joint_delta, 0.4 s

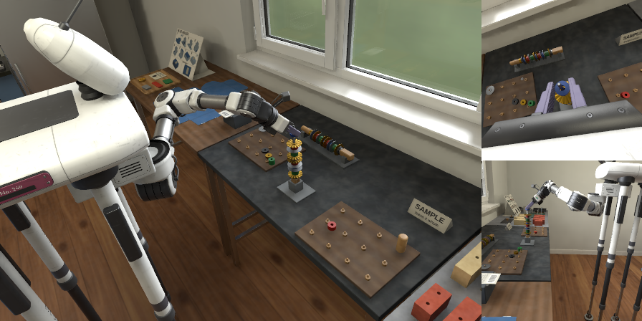R joints -68 99 70 131 111 80 -68, 734 5 275, 71 1 -71, 1 -100 0, 27. Torso joints 690. Base. Camera 167 -838 902, 31 75 -58, 88 -47 -13

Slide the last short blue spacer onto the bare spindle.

R498479542518546487483494 B500500500
